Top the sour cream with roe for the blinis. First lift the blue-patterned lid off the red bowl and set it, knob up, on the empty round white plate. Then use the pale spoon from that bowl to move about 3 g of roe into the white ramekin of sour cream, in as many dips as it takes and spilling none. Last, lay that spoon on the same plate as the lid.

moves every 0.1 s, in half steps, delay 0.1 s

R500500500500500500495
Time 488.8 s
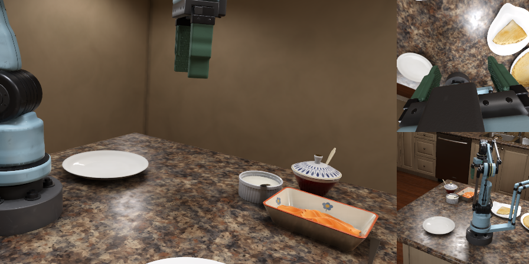C514 R500513389500600500526500403094

R523508514501500499500
R558520538501498496489
R581526552501498493500
R587528554503498491489
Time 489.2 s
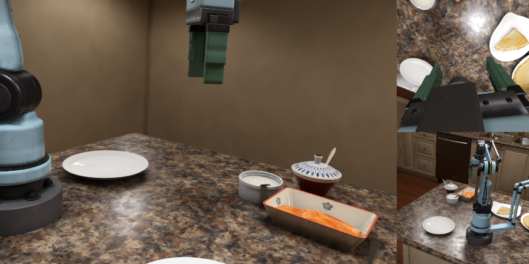C514 R508515395502600501526500404083

R587528554503498491500
R587528554503496491494
R588528553503496491500
R588528553503498491495
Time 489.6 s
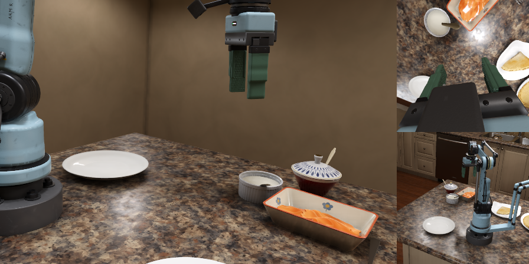C514 R526522406508600502528500404072

R588528556503498491500
R587528554503498491494
R587528552503498491500
R585528553503498491495
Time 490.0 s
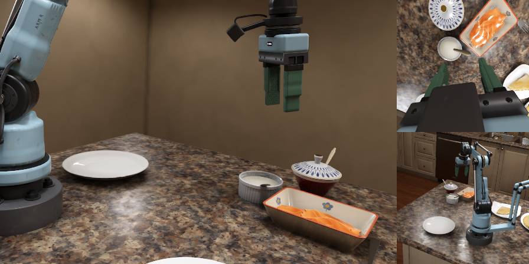C514 R546528418513599504530500405061

R585532553503496491500
R584538552503496491500
R570550540503498491500
R548564528
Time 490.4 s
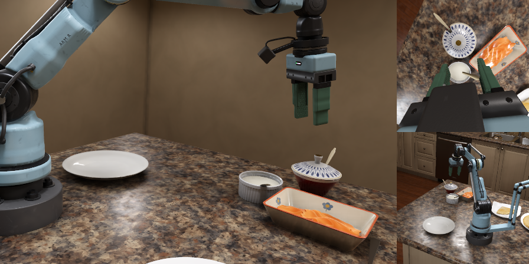C514 R564536429518598506532500405056

R527554512
hold
R503504500
hold
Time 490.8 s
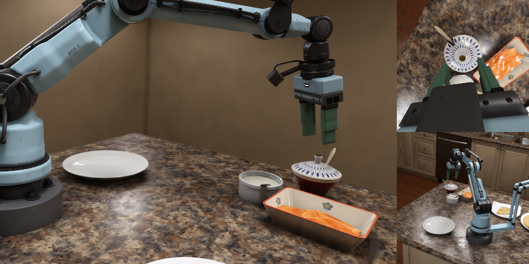C514 R569544432520598507532500405056

R500500500500500500487
R503520500
R507552504
R510560504
R510550504
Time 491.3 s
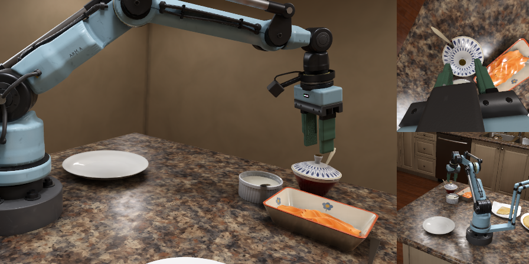C514 R570552432520598507532500405043

R506530503
hold
hold
R500500500500500500460
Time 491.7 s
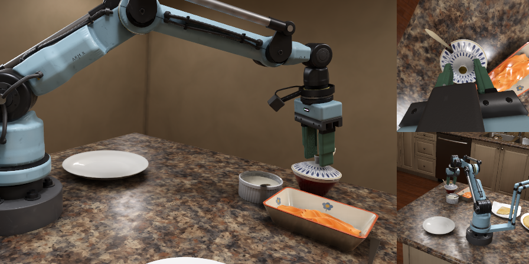C514 R571557433520598507532500405043

R500500500500500500460
R500500500500500500460
hold
R500500500500500500466
hold
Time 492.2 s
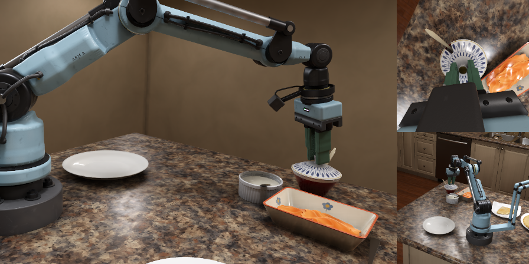C514 R571557433520598507532500405017

hold
hold
hold
hold
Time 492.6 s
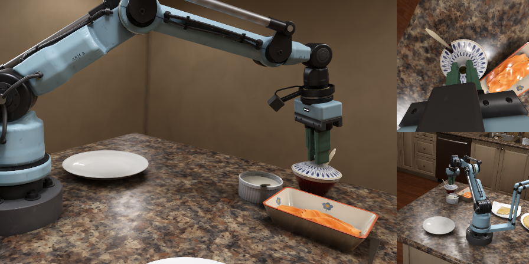C514 R571557433520598507532500405016

hold
R500484500
R497464500
R486438500
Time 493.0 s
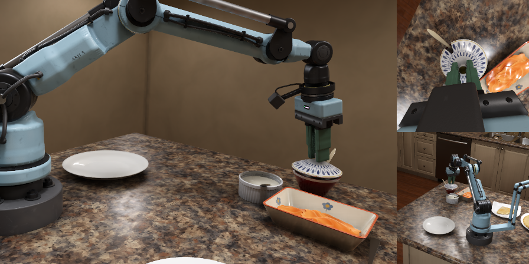C514 R571554433520598507532500405016

R468422505500496500500
R438444509500492500500
R408474514500488500500
R394492514500486500500
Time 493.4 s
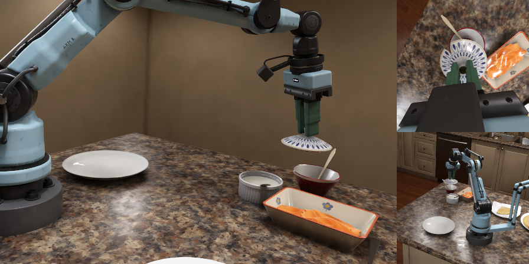C514 R561542434520598508536500407016

R393498512500486503500
R394502514500486503500
R394502514499486501500
R391500514499486501500
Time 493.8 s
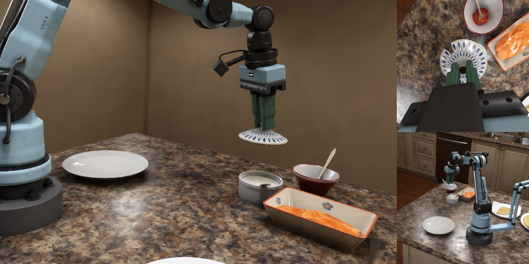C514 R538542437519598510546500411016

R393500512501486501500
R394500514501488501500
R393502515499488501500
R394502514499486501500
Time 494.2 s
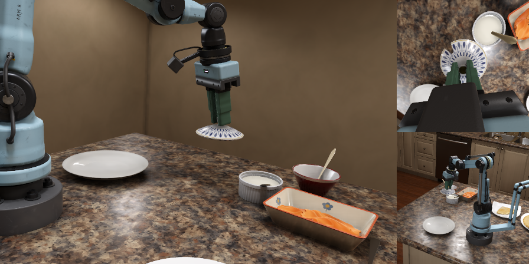C514 R514542440518598511554500416016

R394502514501486501500
R394504514501486501500
R394504514499486501500
R393504515499486501500
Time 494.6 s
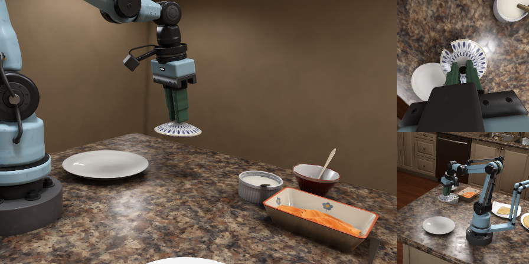C514 R491542443517598513563500422016

R395504515501488501500
R394502514501488501500
R394506514500486503500
R400520514500486503500
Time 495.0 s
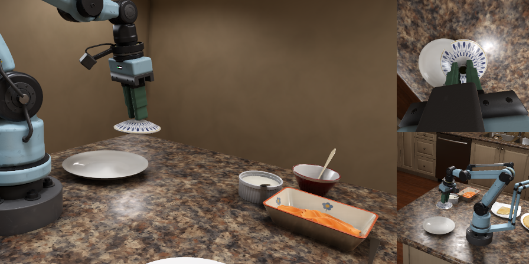C514 R468543446516598514570499428016

R411536514501488501500
R436556510500492500500
R465568505
R486546503
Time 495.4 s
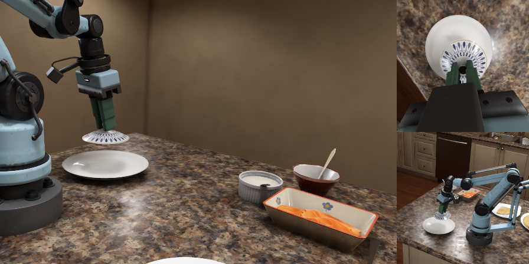C514 R452553448515598515575499434016

hold
hold
R500498500
R500506500
R497534500
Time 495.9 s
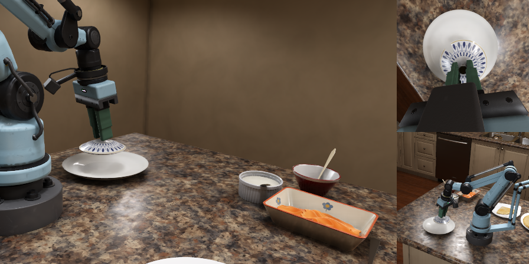C514 R451557448514598515575500434016

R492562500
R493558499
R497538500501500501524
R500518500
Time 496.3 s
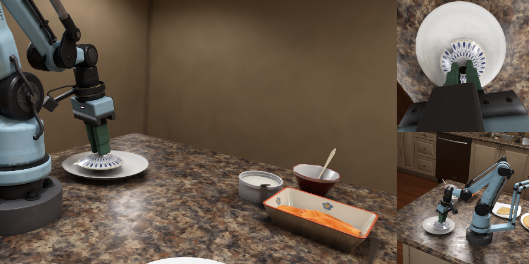C514 R450567448514598516575500434016

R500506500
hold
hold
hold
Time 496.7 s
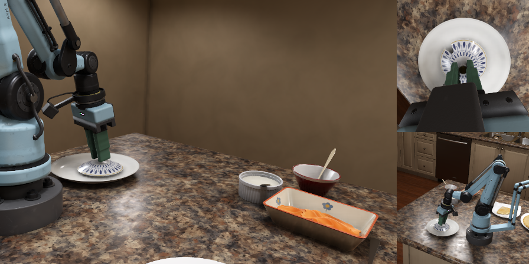C514 R450570448514598516575500434024

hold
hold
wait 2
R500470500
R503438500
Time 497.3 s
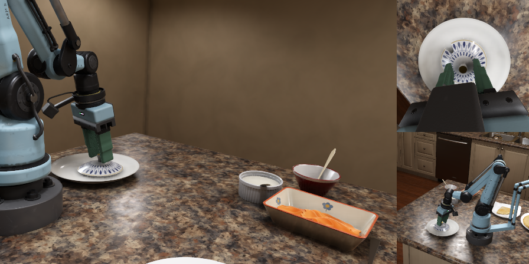C514 R450569448514598516575500434040

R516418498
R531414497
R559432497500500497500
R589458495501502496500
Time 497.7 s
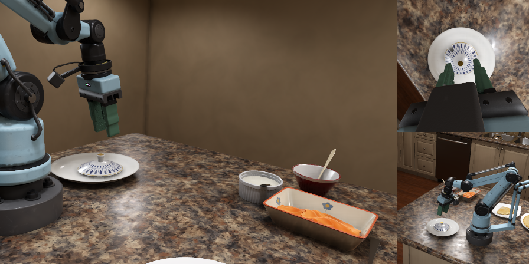C514 R454552448514598516575500434040

R605478496503502494500
R612490495501502493500
R612494495501502493500
R612496495503502494500
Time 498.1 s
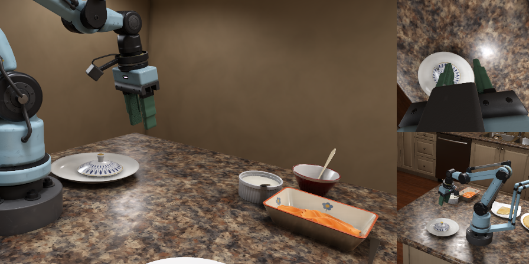C514 R477548447517597517574499433040

R612496495501500493500
R612496495501500493500
R612496495501502493500
R612496495503502494500
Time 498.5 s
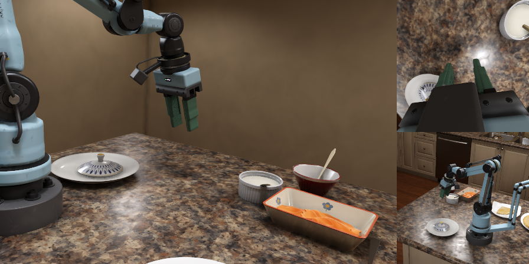C514 R501547445521596518574497432040

R609498495503502494500
R613498493501502493500
R610500493501502493500
R612500495503502494500
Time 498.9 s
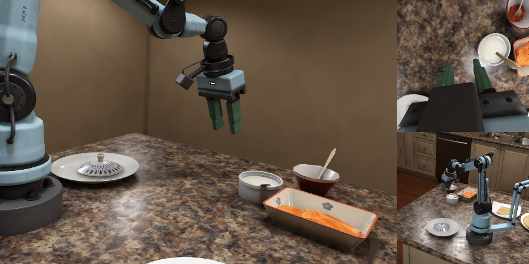C514 R524546444525595519572495431040

R612500495501502496500
R609498495501502496500
R609498495503502494500
R609500495503502494500
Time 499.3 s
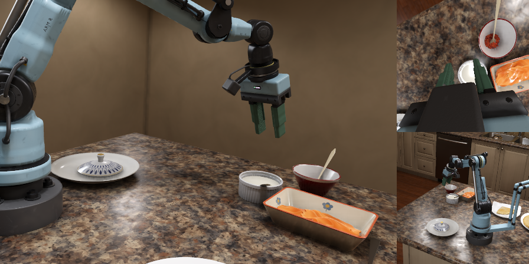C514 R548546443527594520571494430040

R610502496501502493500
R607502496
R593512496501500496500
R574524496
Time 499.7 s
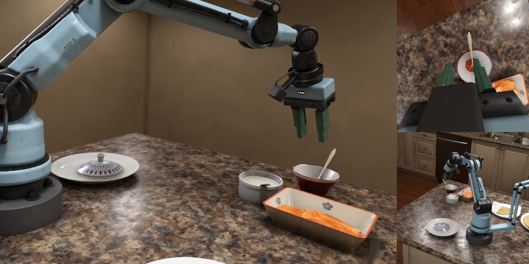C514 R572547442530593521571493430040

R542520500
hold
hold
hold
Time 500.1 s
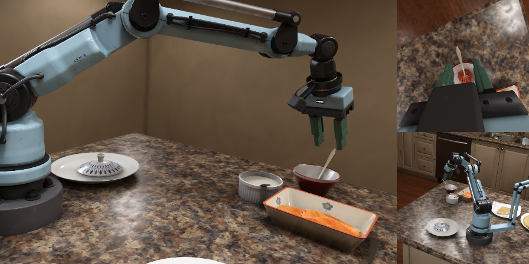C514 R579550441531593522571493430040

hold
hold
hold
hold
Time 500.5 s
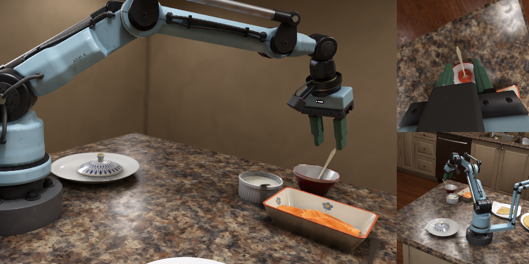C514 R579550441532592522571492430040

hold
R509524511501500499491
R517546522501500499490
R517546522
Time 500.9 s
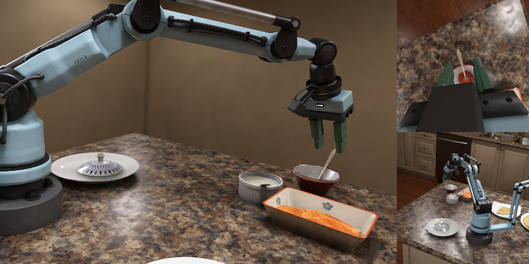C514 R580553443532592522571492430040

R511532517
R506518511
R501506504
hold
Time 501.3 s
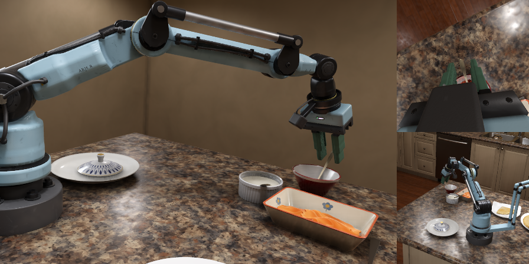C514 R583559446532592522571492430030

R500500500500500500470
hold
hold
hold
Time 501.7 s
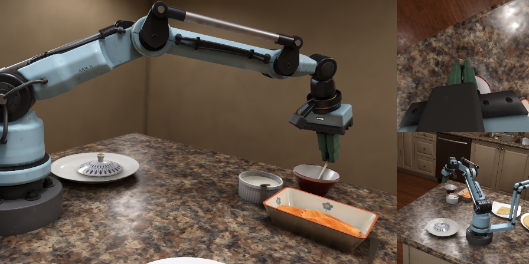C514 R583559446532592522571492430007

hold
hold
hold
R487498507500476500500
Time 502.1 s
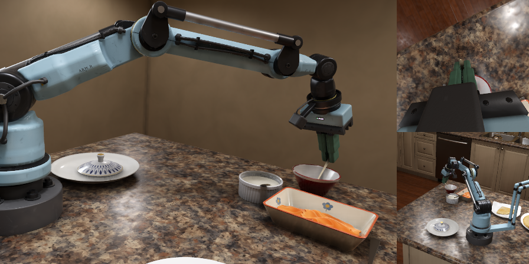C514 R583559446532592522571492430007

R476496516500450500500
R469498517500442500500
R468498516500442500500
R466500512500442500500
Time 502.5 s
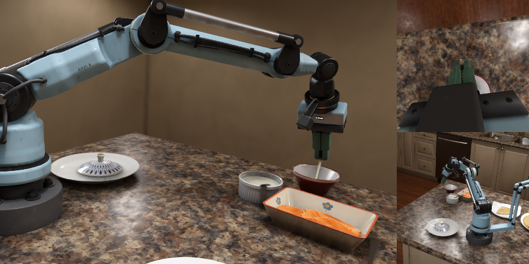C514 R577559449523592532590492458007

R466500506500442500500
R465500502500440500500
R465500499500442500500
R465500496500442500500
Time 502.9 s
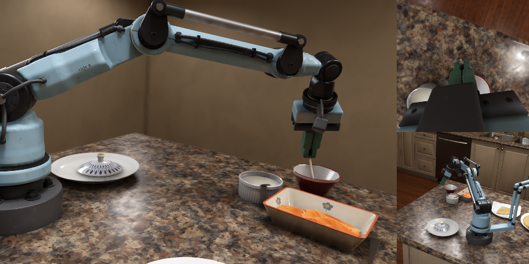C514 R570559450507592538600492500007

R465500493499442501500
R466502489499442501500
R472502486500446500517
R482502490500464500500
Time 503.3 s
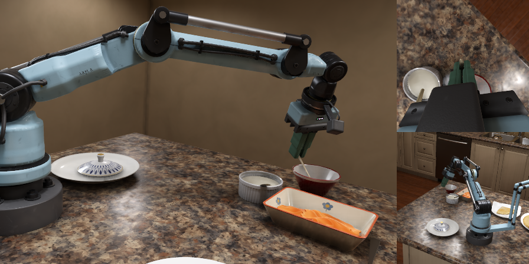C514 R562559448490592537591492542007

hold
hold
hold
hold
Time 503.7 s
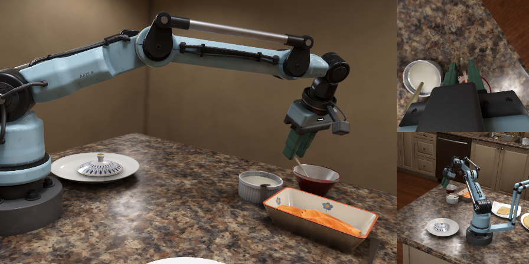C514 R561559448487592536586492551024

R501500499499500499500
R501500499482498490500
R501498496463498483500
R500498497456496479500
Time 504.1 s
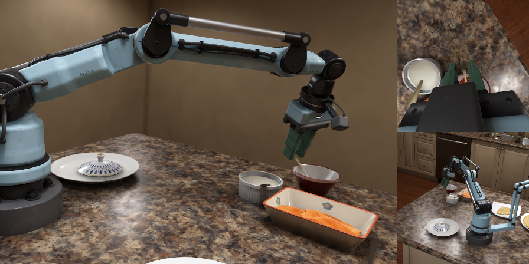C514 R561559447491596527585493553024

R503496497455496478500
R503494497455496478500
R503494497457496481500
R501496496473498488500
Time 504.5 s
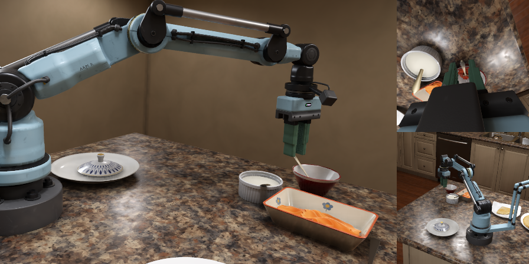C514 R561558447506600494583498556024

hold
R500500500
hold
hold
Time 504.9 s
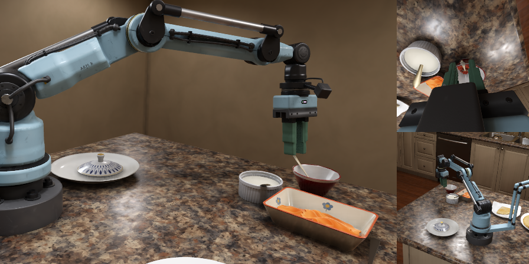C514 R562558446510599486582500557024

hold
hold
hold
hold
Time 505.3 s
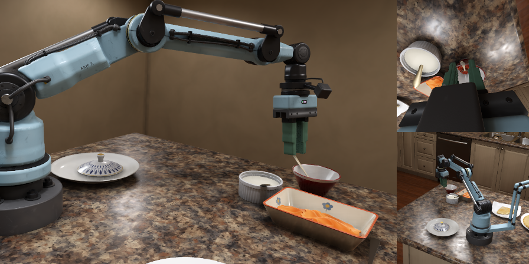C514 R562558446510599486582500557024

R500502500499500499496
R500506500493506496500
R500510500489512494500
R501508499491510494500
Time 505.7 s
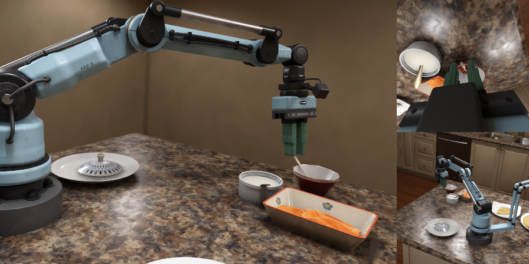C514 R562559446511598483584500554020

hold
hold
R500500500500500500480
hold
